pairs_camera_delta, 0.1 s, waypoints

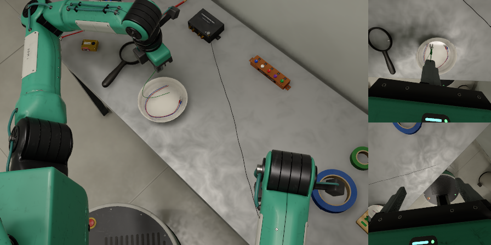R 188 163 821, 10 39 92, 8 92 -39, 110. L -71 -153 1072, 11 38 92, 60 71 -37, 0. Camera 1062, -10 -38 -92

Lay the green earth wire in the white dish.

R: position x=+0 y=+1 z=+0 rotation rx=+0.1 ry=+0.0 rz=+0.0 | L: position x=+5 y=+54 z=+34 rotation rx=-0.8 ry=-3.4 rz=-7.6
